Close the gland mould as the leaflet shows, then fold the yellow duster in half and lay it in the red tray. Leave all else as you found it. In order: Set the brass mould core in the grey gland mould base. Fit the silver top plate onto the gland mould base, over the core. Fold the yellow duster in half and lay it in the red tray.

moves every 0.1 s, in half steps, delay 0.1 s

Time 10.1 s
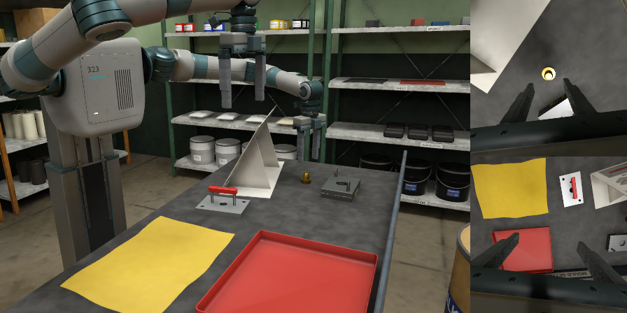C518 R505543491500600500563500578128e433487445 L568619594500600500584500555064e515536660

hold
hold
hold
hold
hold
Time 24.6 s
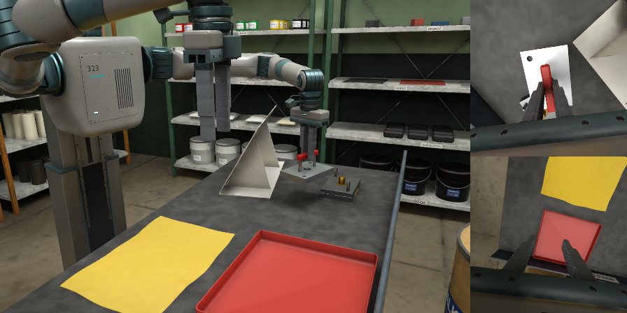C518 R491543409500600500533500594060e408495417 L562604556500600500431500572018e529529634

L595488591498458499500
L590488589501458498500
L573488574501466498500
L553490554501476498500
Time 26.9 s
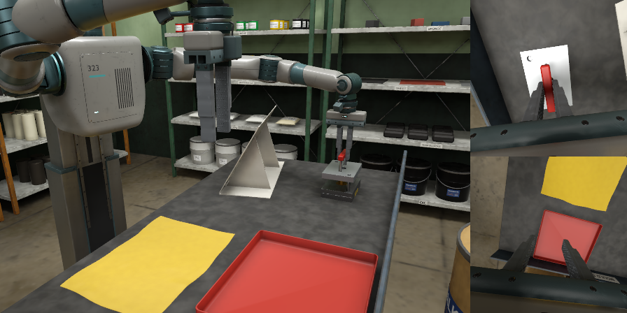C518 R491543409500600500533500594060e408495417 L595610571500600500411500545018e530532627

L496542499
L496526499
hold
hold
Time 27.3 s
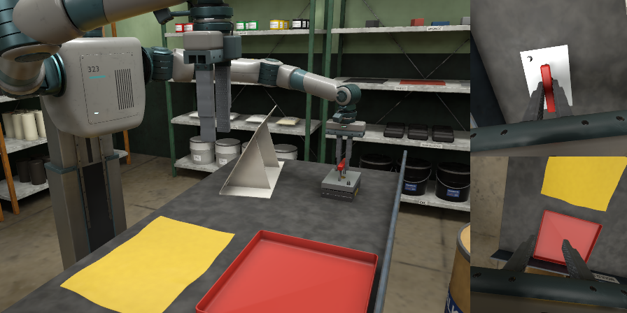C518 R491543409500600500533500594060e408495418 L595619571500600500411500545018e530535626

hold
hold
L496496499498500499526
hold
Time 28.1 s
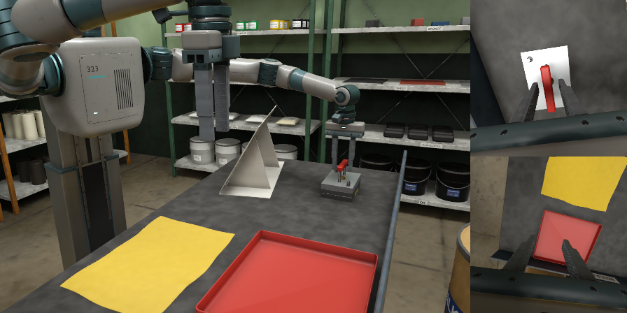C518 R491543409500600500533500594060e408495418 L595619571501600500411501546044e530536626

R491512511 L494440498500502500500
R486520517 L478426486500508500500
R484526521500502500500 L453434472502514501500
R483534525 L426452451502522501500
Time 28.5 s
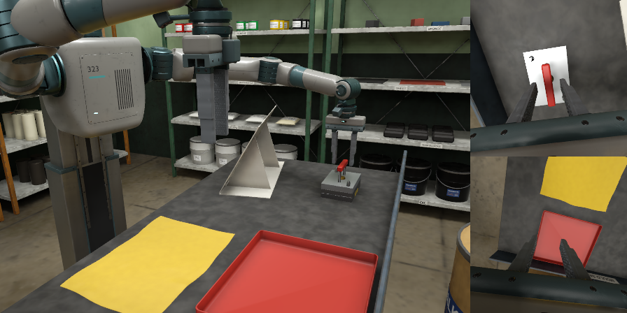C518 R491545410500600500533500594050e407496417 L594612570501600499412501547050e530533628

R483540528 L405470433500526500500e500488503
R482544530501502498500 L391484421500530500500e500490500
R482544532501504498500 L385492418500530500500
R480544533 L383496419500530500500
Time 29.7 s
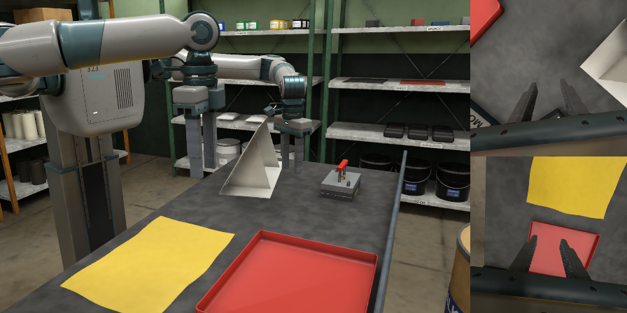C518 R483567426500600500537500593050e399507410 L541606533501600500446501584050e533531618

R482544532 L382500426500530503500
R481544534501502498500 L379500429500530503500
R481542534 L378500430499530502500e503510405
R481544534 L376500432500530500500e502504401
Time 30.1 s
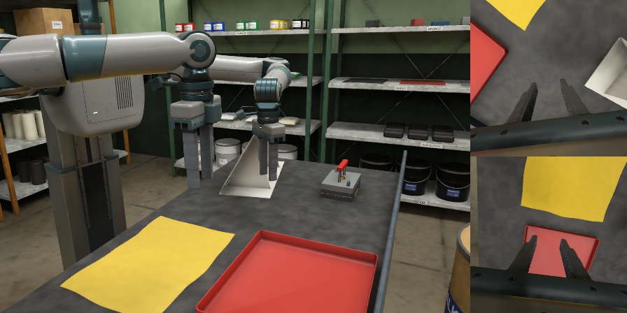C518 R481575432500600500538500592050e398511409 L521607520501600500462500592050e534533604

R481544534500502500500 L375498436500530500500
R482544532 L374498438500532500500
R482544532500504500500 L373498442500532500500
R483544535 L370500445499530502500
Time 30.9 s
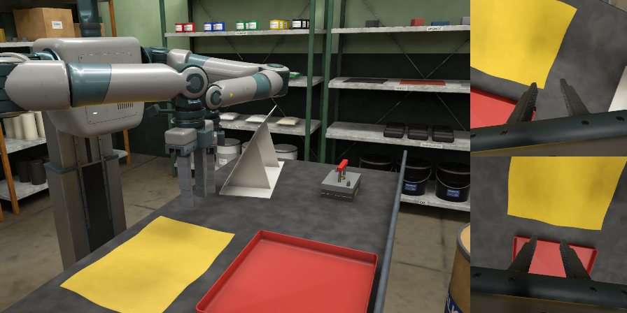C518 R475591443500600500541500591050e398519408 L478607500501600500497500600050e529537567

R483544535 L369498449500530500500
R482542532 L370498451499530502500
R485540532502502501500 L370498451499530502500
R486534528 L370498451499530502500
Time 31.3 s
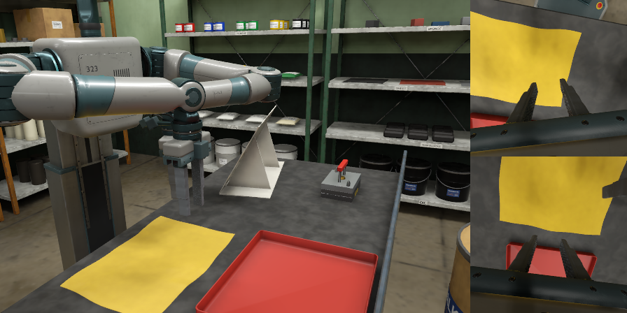C518 R473598448500600500542500591050e398522408 L458607493501600500513500599050e520537545

R489528525500502500500 L370498451500530500500
R491520519 L374498453500530500500
R494514513 L381498457500528500500
R495510512 L406498468499522502500
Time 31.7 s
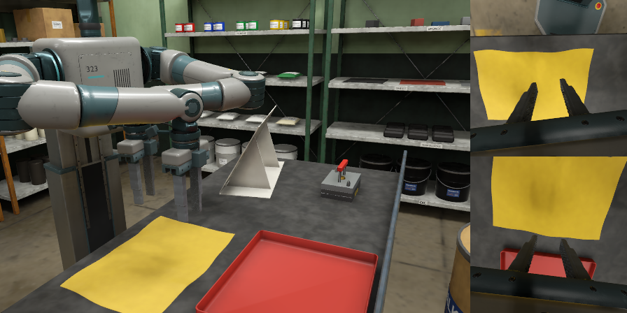C518 R471604453500600500543500590050e399526409 L433607483501600500533499594050e505539526

R495510512 L435498477499516502500
L465498488
hold
hold
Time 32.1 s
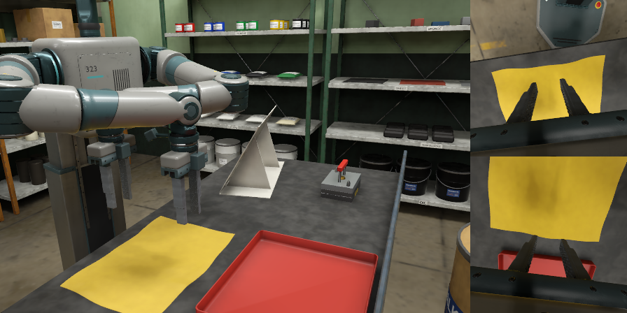C518 R470606454500600500544500590050e400527409 L420607478501600500543499590050e494539516

hold
hold
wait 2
R500498503 L503500505
R502498504
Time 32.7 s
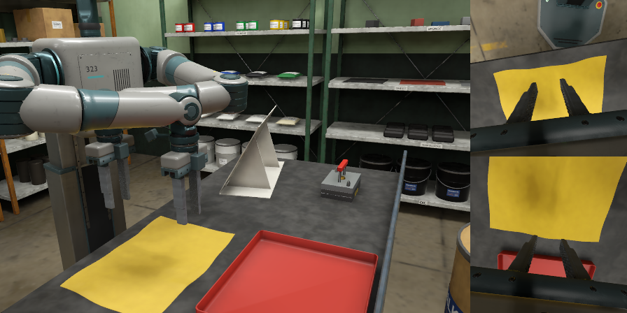C518 R470607454500600500544500590050e400527409 L419607478500600500543500590050e494539516

L503500505
hold
hold
R499502502 L499504504
R502526501 L502526501
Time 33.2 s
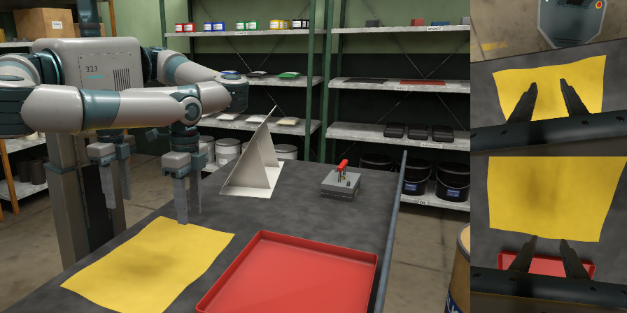C518 R470607454500600500544500590050e400527409 L420607478500600500543500590050e495539516

R504554498 L503554500
R505584497 L507582495
R507600495 L507598495e497554513
R507608495501500498500 L507608495
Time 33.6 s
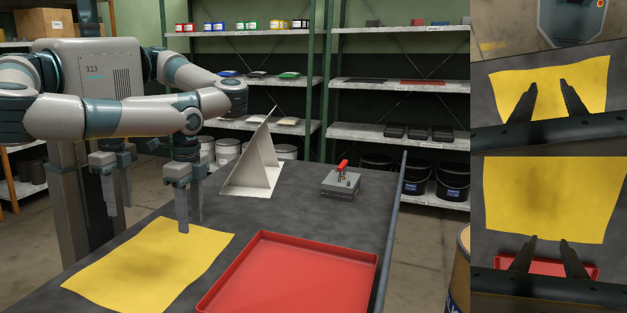C518 R471614454500600500544500590050e400532409 L420615478501600500543500590050e494544517

R504608498 L505608497
R501596498 L504596498
R500580500 L502580501
R502560501 L502560501
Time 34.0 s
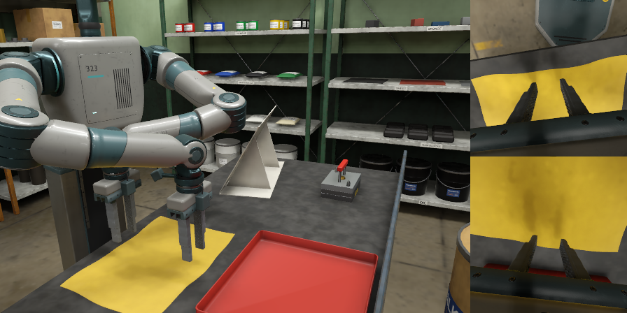C518 R472633453500600501543499590050e401543411 L421633477500600500543500590050e493555519

R500542503 L500542503
R500524503 L500524503
hold
R500508503500500500490 L500510503500502500490
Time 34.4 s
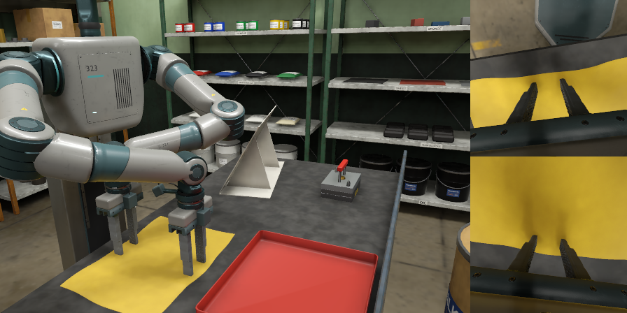C518 R472641453500600500544500590050e401547413 L421641477500600500543500590050e492560521

R500508503502500501490 L500510503500502500490
R500508503502500501490 L500510503500500500490
R500508503502500501490 L500510503500500500490
R499508502500500500490 L500510503500500500490
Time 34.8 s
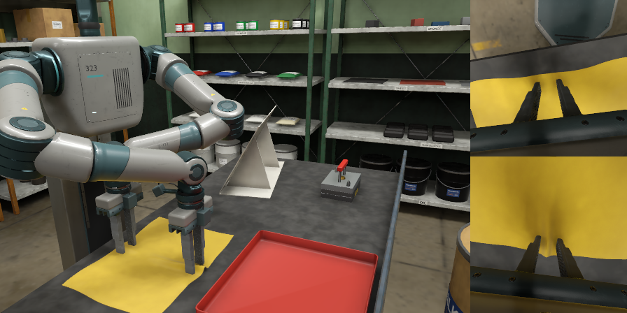C518 R472641453500600500544500590034e401548413 L421641477500600500544500590035e492560521

R499508502500500500490 L500510503500500500490
R497508503500500500490 L500510503500500500490
R499508502502500501490 L500510503500500500490
R499508502502500501492 L500510503500500500491
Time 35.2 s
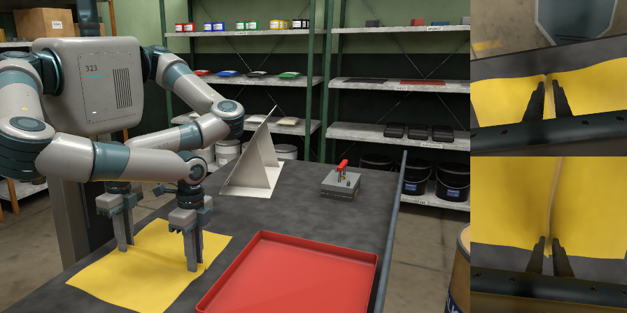C518 R472641453501600500544500590017e401548413 L421641477500600500544500590018e492560521

R499508502502500501493 L500510503500500500492
hold
hold
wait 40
R499476502 L500478503e502484494
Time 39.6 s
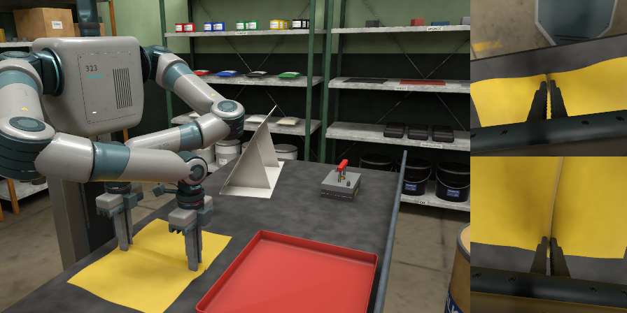C518 R472641453500600500544500590007e401548413 L421641477500600500544500590007e492560521

R499440502 L500444503e509462489
R499400502500502500495e498440485 L500402503498500499495e515438486
R497376500500506500500e495426482 L502378507498504499500e520422489
R495370488500518500500 L511370518500516500500e528416498
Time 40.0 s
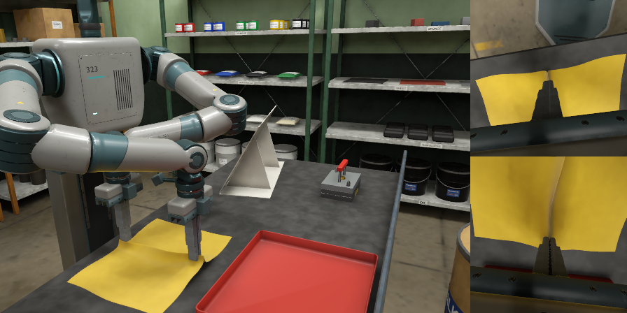C518 R472631452500600500544499590002e401543411 L422631477500600500544500590000e493555520

R496386478500524500500 L520386523500524500500
R499428480500520500500 L518428516500520500500
hold
L502494504503504500500
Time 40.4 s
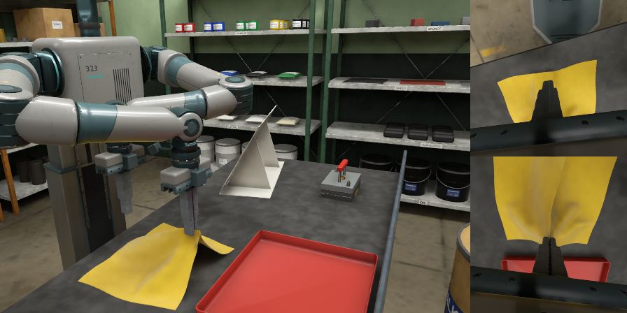C518 R471614449501600501554499584002e398532408 L424614479500600499554501584000e498542520

hold
hold
L499498504
L500498503500500500540
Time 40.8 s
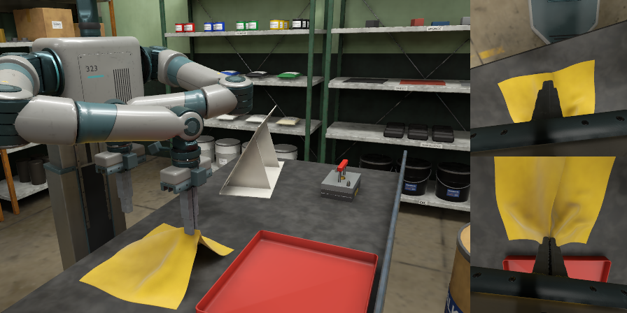C518 R471613449501600501554499584002e398531408 L424613479500600500555500584000e498541520

R500504503 L507518498500496500540
R502512501500496500500 L517550493500492500540
R504522501499494502500 L525584490500488500520
R504528501499492502500 L529602488497488500500
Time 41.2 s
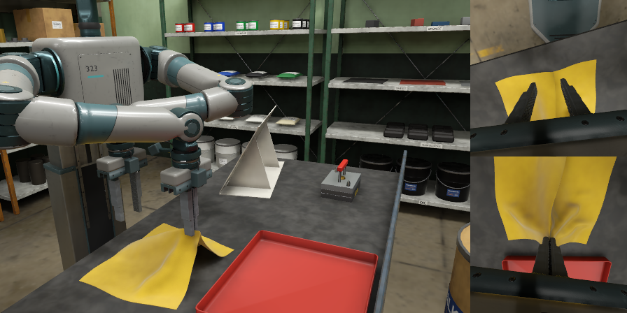C518 R472615449501600500553499585002e398532408 L426618478500600500553499585060e498543520

R506532502499492502500 L525602490497490500500
R504530501498492499500 L517594493
R504526501498494499500 L507576498
R502520501498496499500 L503558500e492530506
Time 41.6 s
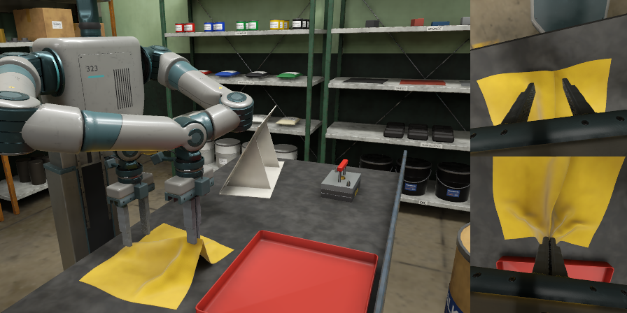C518 R473620449500600500549500587002e399534409 L430635476500600500548500588060e498554524

R500512503500498500500 L500536503
R500506503500498500500 L500516503500498500540
L499506504500498500540
L499506504500500500540
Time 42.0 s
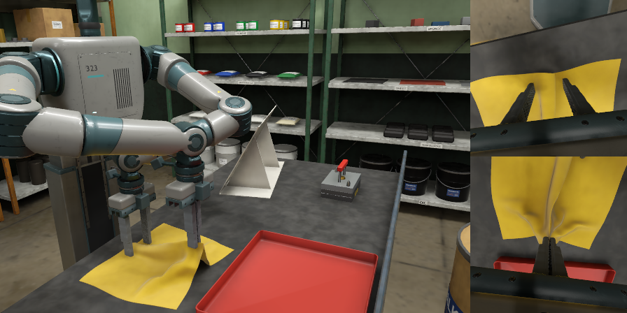C518 R473622448500600500548500588002e400536410 L430641476500600500548500588077e497557525

L500506506500500500536
hold
hold
hold
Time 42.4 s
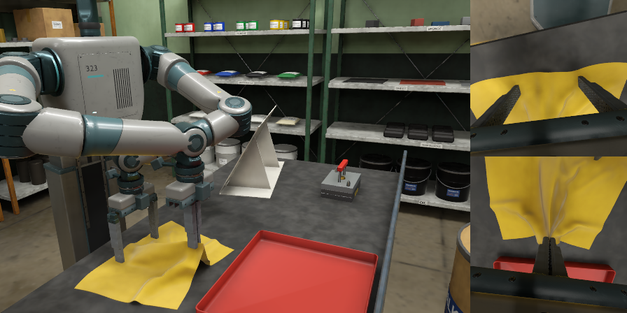C518 R473623448500600500548500588002e400536410 L430641476500600500548500588127e497558525

L498486499
L494456492
L490430484
L489422485
L491440489
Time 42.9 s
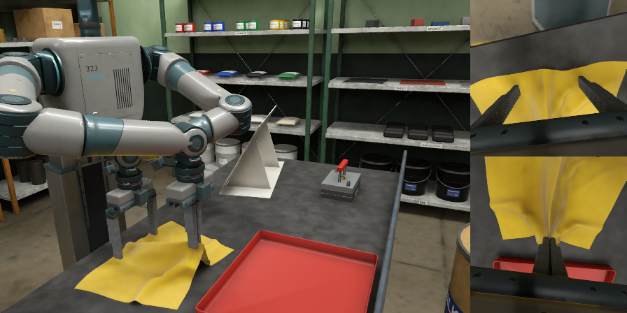C518 R473623448500600500548500588002e400536410 L429636475500600500547500588128e497555523

L495466496
hold
L502496501498500499460
L500498503498500499460
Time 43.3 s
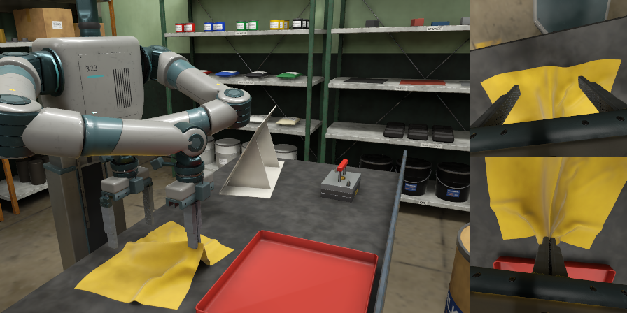C518 R473623448500600500548500588002e400536410 L428628473500600500547500588128e497551521

L500498503500500500460
L499498502500500500461
hold
hold
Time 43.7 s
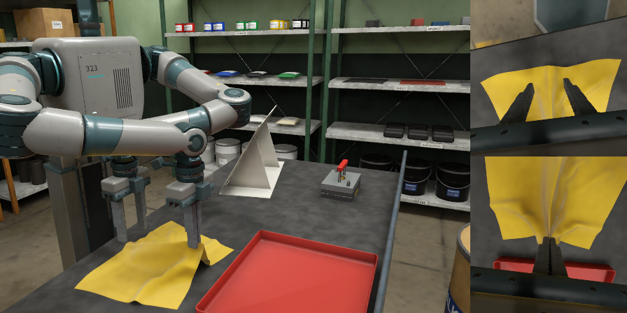C518 R473623448500600500548500588002e400536410 L428628473500600500547500588051e497551521

hold
hold
L496524507
L492548512e495528506
L492564512e493536508
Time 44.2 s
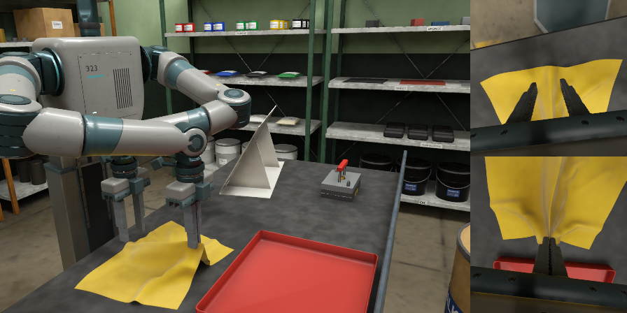C518 R473623448500600500548500588002e400536410 L428630473500600500547500588050e496551521

L495562509e493534508
L498550506
L500538503
L500522503
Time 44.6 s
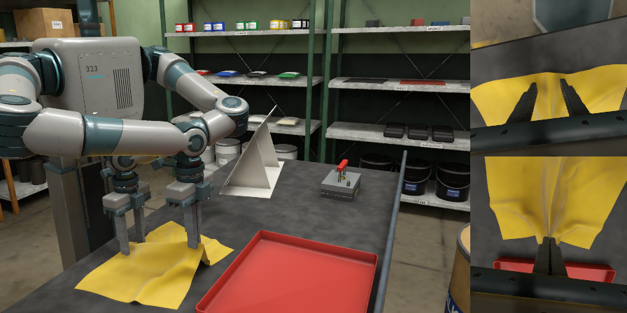C518 R473623448500600500548500588002e400536410 L427640474500600500547500588050e495557522

hold
L500510503500500500490
L500510503500500500490
L500510503500500500490
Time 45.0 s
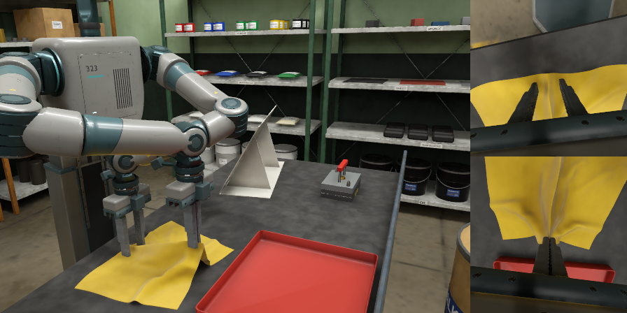C518 R473623448500600500548500588002e400536410 L427641474500600500548500588042e495558522

L500510503500500500490
L500510503500500500490
L500510503500500500490
L500510503500500500490
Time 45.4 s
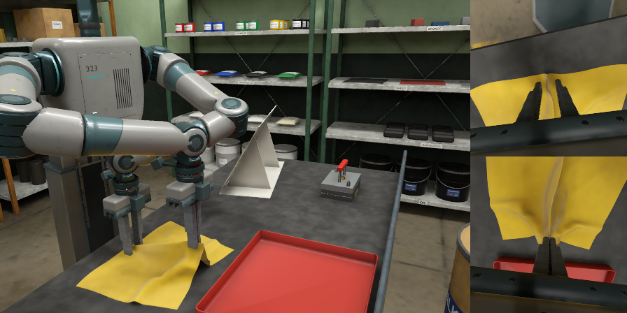C518 R473623448500600500548500588002e400536410 L427641474500600500548500588025e495558522

L500510503498500499490
L502510504498500499490
L502510507500500500492
L502510507500500500494
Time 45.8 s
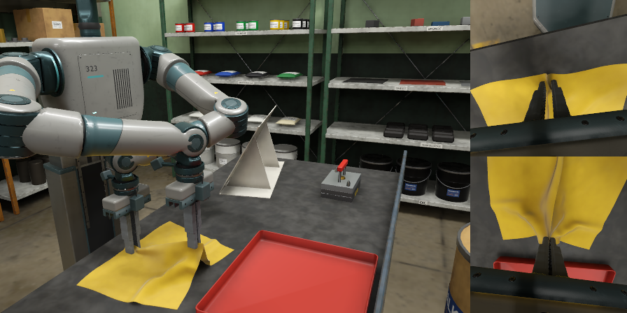C518 R473623448500600500548500588002e400536410 L427641474500600499548501588009e495558522

hold
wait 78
L502506504
L502500504
L502496504
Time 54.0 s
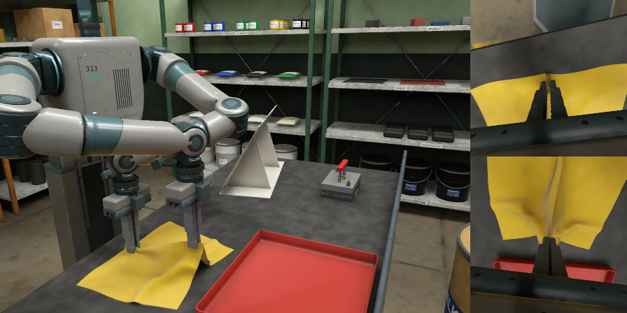C518 R473623448500600500548500588002e400536410 L427641474500600499548501588007e495558523

L499492504
L499486504
L499478504
R500492503 L499466504500500500495
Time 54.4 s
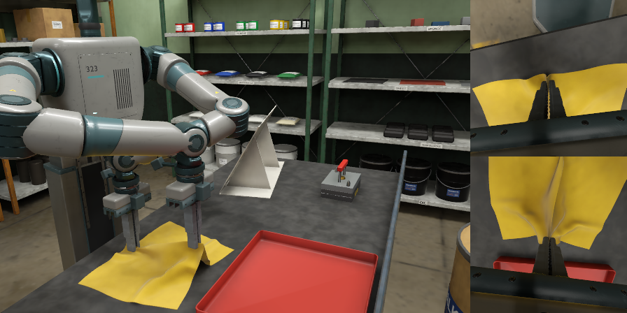C518 R473623448500600500548500588002e400536410 L427639474500600499548501588005e495558523

R502486501 L497454503
R503478503500502500500 L496436505
R503474500 L496420505500502500500e508450488
R503472500 L495406506e509438487
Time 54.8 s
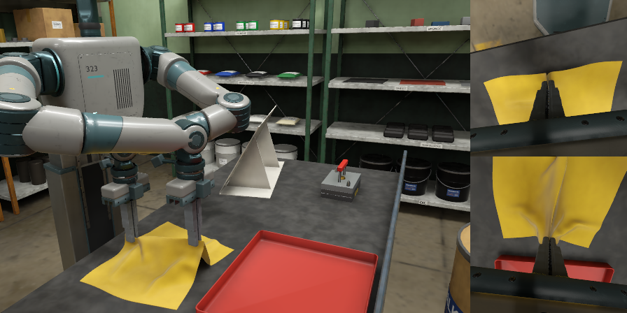C518 R473620448500600500548500588002e400535410 L427631474500600499548501588002e496554522

R503464497500504500500 L495396506500506500500
R501438487500516500500 L508388515503516500500
R498408475500532500500 L523382525503530500500
R496384462499542502500 L540378530500542500500
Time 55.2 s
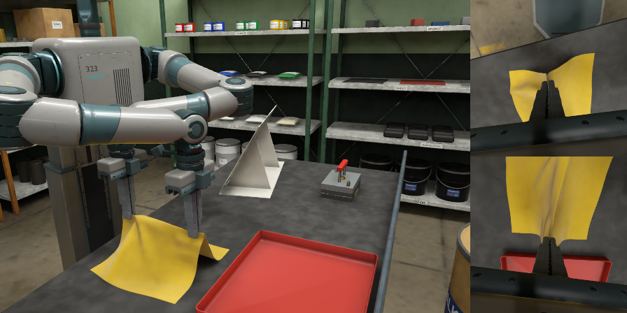C518 R474613447500600500553500585002e399532409 L427613475500600500553500585002e498543520

R497378458499546502500 L552376529500546500500
R508382454499546502500 L567382521500546500500
R519392450500546500500e497442500 L582394513503546500500
R533410447503546497500e499456502 L598412503504546495500
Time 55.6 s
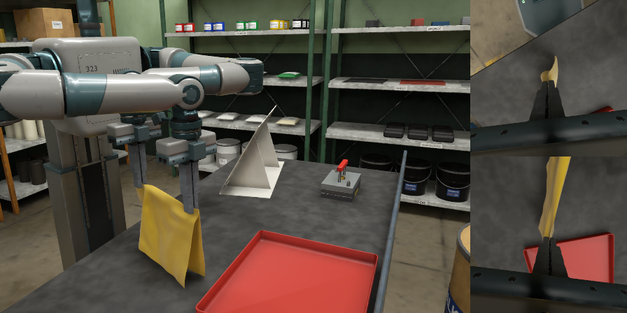C518 R474593439500600500573500568002e396522407 L437593479500600499573501568002e506528525

R543430445505546491500e503470503 L612430497507546492500
R550452443506546490500e503484503 L623450490508546488500
R554468441506546487500 L629468486508546485500
R557480444505546486500 L636482481506546484500
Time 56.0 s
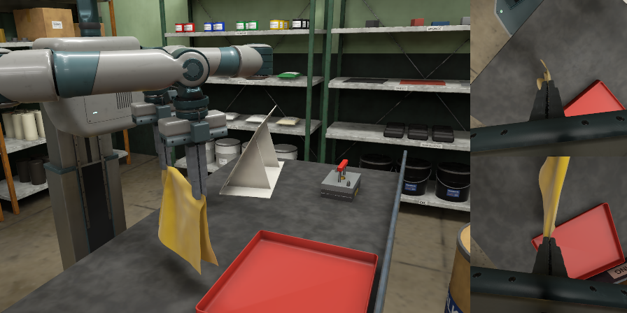C518 R481581429504600503589495546002e395515407 L456581478504600502589496545002e513519534

R557490446503546484500 L639492478506544484500
R556496451502546483500 L640498476503544484500
R555498452500544484500 L640500473503546484500
R554498457500544484500 L643500470502546483500
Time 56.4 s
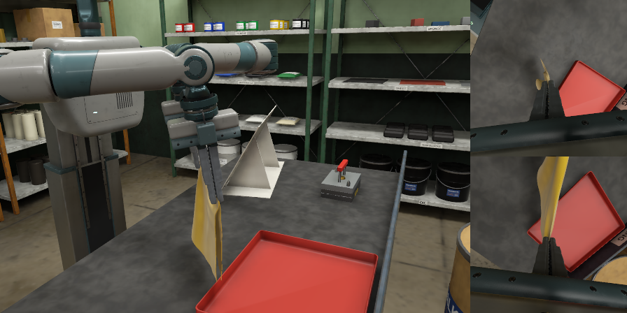C518 R491580419514599503597486520002e397515408 L479580473513599503597487520002e517515540

R555500458500544484500 L641502466500544482500e513490525
R558502461499542483500 L641504464499542480500
R565504462499538480500 L639504459497538479500
R577506461497532476500 L639506457497532476500
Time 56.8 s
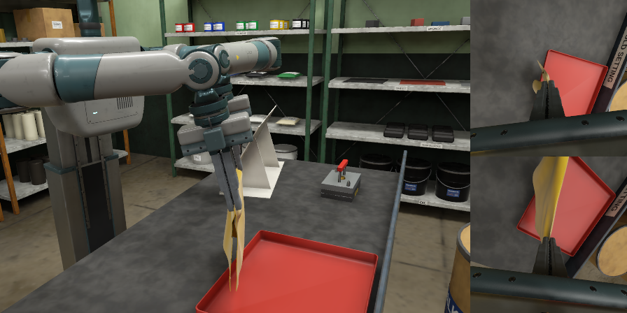C518 R501580411523597499597477495002e399517409 L503580466522598499597478495002e520514545

R588508460495526475500 L640508452495526472500
R595508458494522473500 L638512451494522471500e497506492
R596510457492520472500 L638512448494522471500
R598510458491520471500 L637512450492520469500
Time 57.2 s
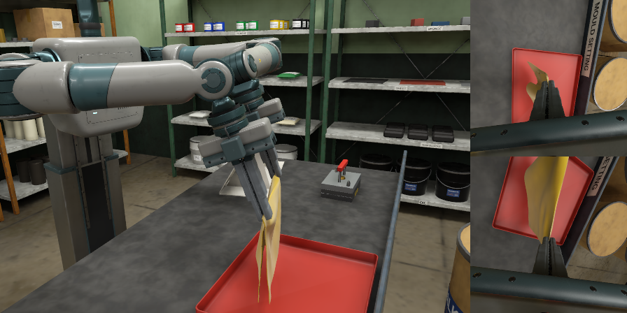C518 R516582404535593493591464480002e405520412 L527582458535593493591464481002e521514546

R596510459491520471500 L637512450492520469500
R596510459491520471500 L635512448489520470500
R595512461491520471500 L633512448491522471500e492530482
R590510464490518472500 L624514452490520472500e490526481
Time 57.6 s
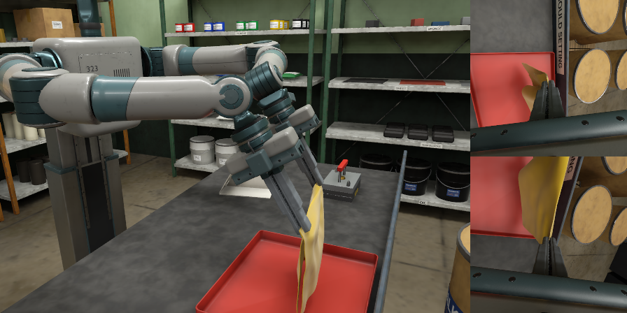C518 R532584396548586484581449472002e413524417 L550584448548586484582450472002e520517545

R579508471488516477500 L610510456490518475500
R561506476490514481500 L586508466492514479500
R544502483493510486500 L562502475492510485500
R524500491 L536502486495506490500
